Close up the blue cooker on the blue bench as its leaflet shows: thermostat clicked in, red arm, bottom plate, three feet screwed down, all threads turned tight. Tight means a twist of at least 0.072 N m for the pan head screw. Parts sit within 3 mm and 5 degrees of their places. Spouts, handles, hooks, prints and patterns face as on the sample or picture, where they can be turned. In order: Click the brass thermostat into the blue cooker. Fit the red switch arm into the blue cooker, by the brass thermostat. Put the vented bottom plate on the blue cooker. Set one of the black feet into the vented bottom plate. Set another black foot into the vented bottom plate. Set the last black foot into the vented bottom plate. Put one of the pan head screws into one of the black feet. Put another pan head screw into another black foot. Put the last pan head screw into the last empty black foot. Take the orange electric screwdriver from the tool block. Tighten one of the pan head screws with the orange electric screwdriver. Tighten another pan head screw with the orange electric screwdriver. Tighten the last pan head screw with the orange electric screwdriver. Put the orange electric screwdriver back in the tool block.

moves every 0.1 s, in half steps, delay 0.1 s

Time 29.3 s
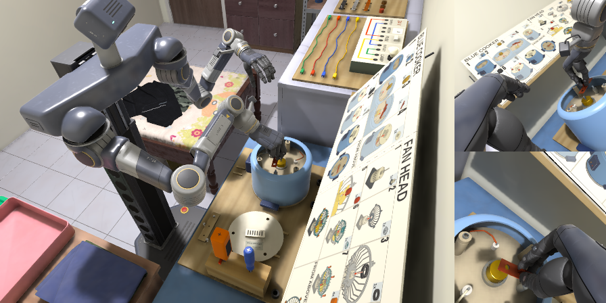C545 R527697435516598493590483460000t515538624i524551626m507553625r490543555l478542551e459661379 L517668507530579446462562569096t515512623i521394624m504394625r487393622l472396602e449705546

R500502496
hold
hold
R498498498
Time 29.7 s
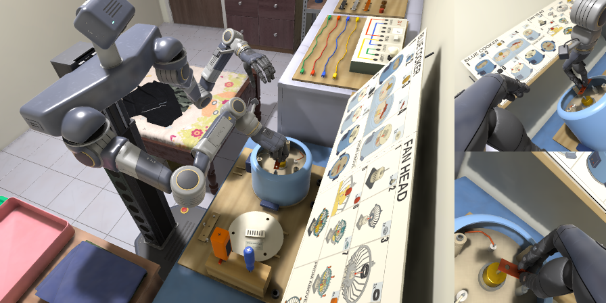C545 R527698435516598492590482460000t515538624i524551626m507553625r490543555l478542551e459661379 L516668507530579446462562569096t515512623i521394624m504394625r487393622l472396602e449705546

hold
R498500500502504500500
R498506500504510504500
R498510500507514505500
R498510500507514505500
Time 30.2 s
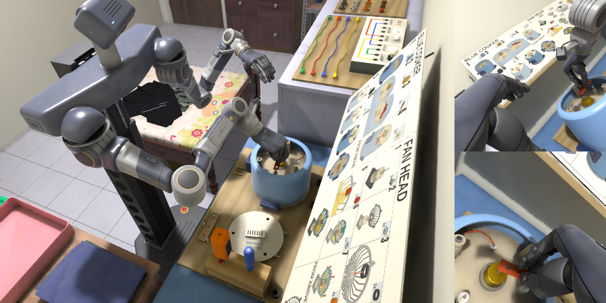C545 R527699435513599494587486453000t515538624i524551626m507553625r490543555l478542551e460662381 L516668507530579446462562569096t515512623i521394624m504394625r487393622l472396602e449705546

R498508500504510504500
R498506500
R498506498
R496508498
